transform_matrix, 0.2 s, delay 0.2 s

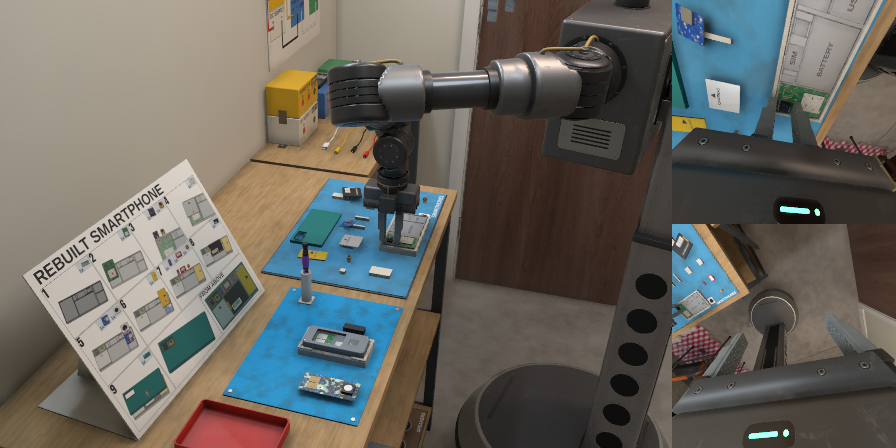R 375 -204 1235, 0 0 -100, 0 -100 0, 110. L 395 297 856, -1 0 -100, -97 -24 0, 22. Camera -197 1481 1644, 45 -74 -50, -85 -53 0
right matrix: 1.000 0.000 0.000 0.375 0.000 -1.000 0.000 -0.204 0.000 0.000 -1.000 1.235; gripper: 0.110
left matrix: 0.241 -0.970 -0.005 0.395 -0.970 -0.241 0.003 0.297 -0.005 0.004 -1.000 0.856; gripper: 0.022

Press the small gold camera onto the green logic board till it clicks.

right matrix: 1.000 0.000 0.000 0.375 0.000 -1.000 0.000 -0.204 0.000 0.000 -1.000 1.234
left matrix: 0.241 -0.970 -0.005 0.394 -0.970 -0.241 0.003 0.298 -0.005 0.004 -1.000 0.857; gripper: 0.016
